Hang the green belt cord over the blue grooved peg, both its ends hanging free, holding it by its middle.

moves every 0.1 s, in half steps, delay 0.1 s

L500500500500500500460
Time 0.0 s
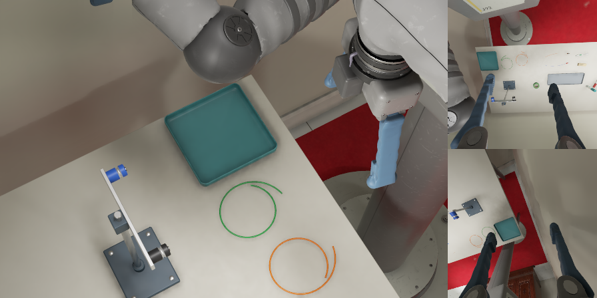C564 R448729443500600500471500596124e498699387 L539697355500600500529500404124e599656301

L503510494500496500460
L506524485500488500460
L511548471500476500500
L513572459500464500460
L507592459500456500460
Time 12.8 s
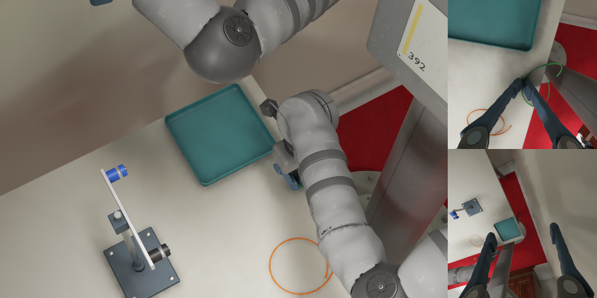C564 R448728443500600500471500596124e498699387 L532829394501600500588500548004e553745316

L496498497502500502500
L485492494503500505500
L470480487505498507500
L452466482507498509500
L437448476508498513500
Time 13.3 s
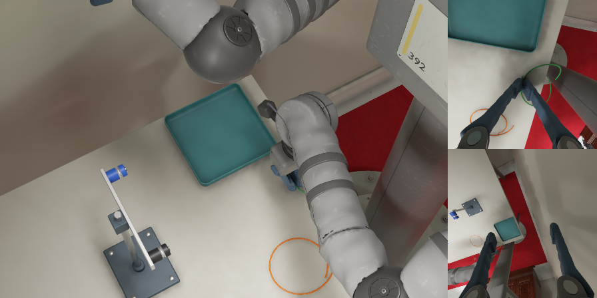C564 R448729443500600500471500596124e498699387 L529827393498600502587501549002e554745315

L423430474509498518500
L412416470513496520500
L407404473515496523500
L407396473515496523500
L408390477515496523500
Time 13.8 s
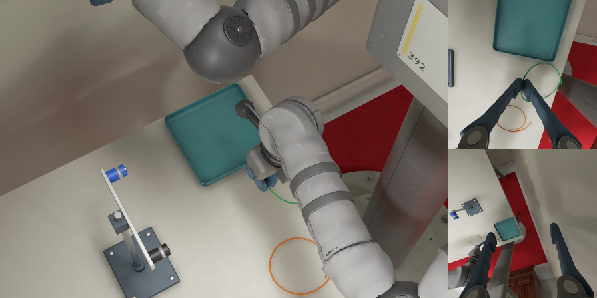C564 R448729443500600500471500596124e498698387 L514813388486599509586507551002e557738307

L410388478513496522500e515462472
L412388480515496523500
L412386478514496525500
L412388480514496525500
L410388478514496525500
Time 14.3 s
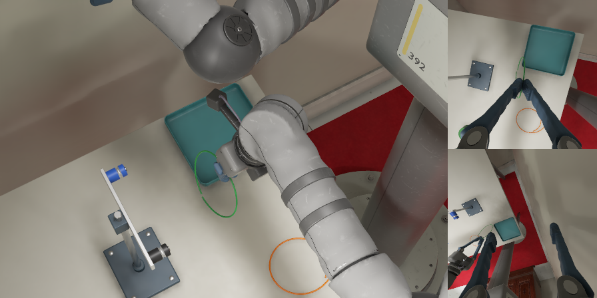C564 R448728443500600500471500596124e498698387 L495788383469593519582516555002e560729301

L407392475515496523500
L407396473515496523500
L406404469513498522500
L410416469513498522500
L418432469511498520500
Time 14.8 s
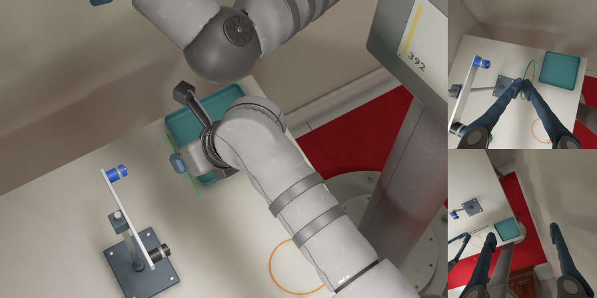C564 R448728443500600500471500596124e498699387 L478770379457586525579522558002e561724299

L433448473510496516500
L449464478506498511500
L464478484505498509500
hold
L490496496
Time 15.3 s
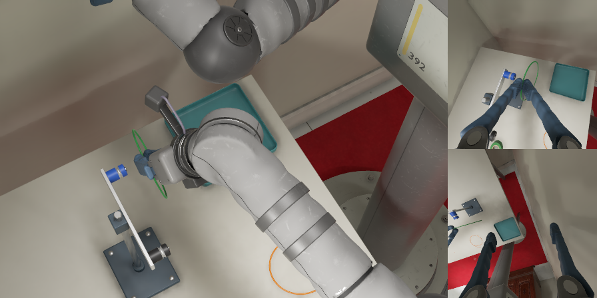C564 R448729443500600500471500596124e498699387 L467761374449581529576526560001e561723300

hold
hold
hold
hold
hold
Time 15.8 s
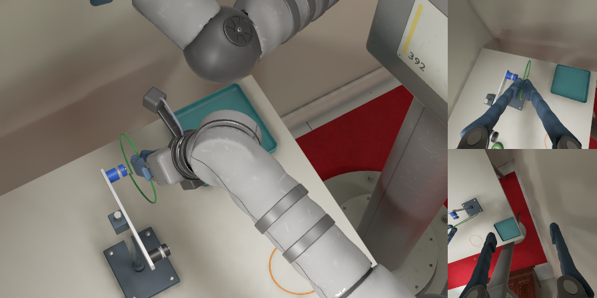C564 R448728443500600500471500596124e498699387 L466761374448580529575526560001e561724299

hold
hold
hold
hold
hold
